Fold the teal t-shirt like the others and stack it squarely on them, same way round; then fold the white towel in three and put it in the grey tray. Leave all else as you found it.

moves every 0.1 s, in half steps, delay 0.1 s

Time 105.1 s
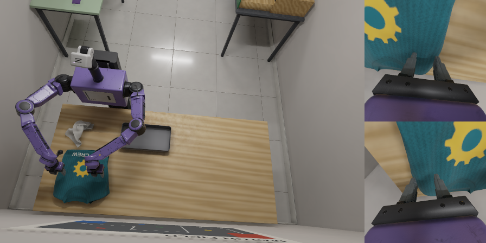C568 R330899309499597474600500496044e289830394 L393899306499597474600500496044e457839374

R501504484493500500500 L495502484496500501500
R503506470490500500500 L492506471491500501500
R505508456486500501500 L489508458486500501500
R507510445481500501500 L485510446481500501500
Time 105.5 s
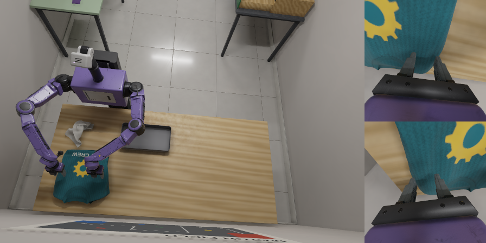C568 R330900306499596471600500496047e289831394 L392900304499596471600500496047e456839374

R508510437478500501500 L484512437478500501500
R509510431477500502500 L483512433476500500500
R510510429476500500500e529526479 L483512429476500500500e460526497
R509512427474500502500 L483512429474500502500
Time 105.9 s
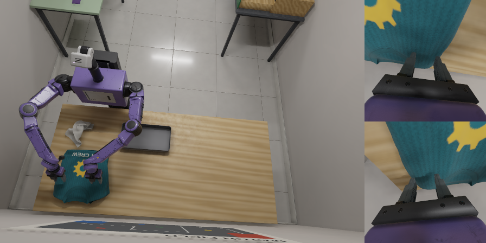C568 R331901298498593463600500496047e293833391 L390902296498593463600500496047e451841373

R509512427474500502500 L483512429474500502500
R510512429474500502500 L483512429474500502500
R510510429474500502500 L481510430476500500500
R509508434476500500500 L483510433476500500500
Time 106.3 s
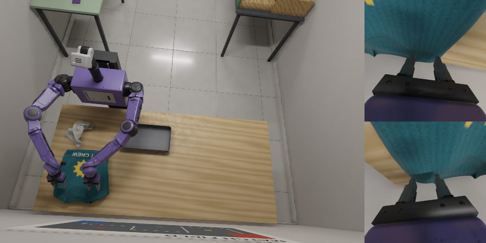C568 R333904286498586450600500496047e298837388 L387904283498587450600500496047e444845373

R508508440478500501500 L484508440478500501500
R505506452483500500500 L487508452483500500500
R506504464486500501500 L491504464486500501500
R503502478 L495502479
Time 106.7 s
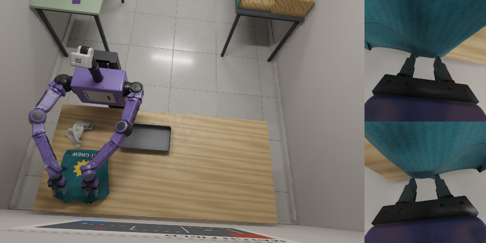C568 R334905276497581441600500495047e304841385 L384905274497581441600500496047e435849374

hold
hold
hold
hold
R500504500 L500504500
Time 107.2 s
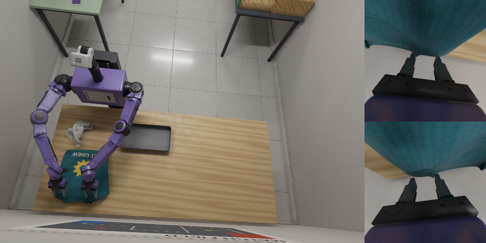C568 R334905274497579438600500496047e306842384 L384905272497579439600500496047e432851375

R500506500 L500506500
R500512503 L500512500
R500516503502500499500e499512498 L498518501
R500522503e499516498 L500522503503500500500
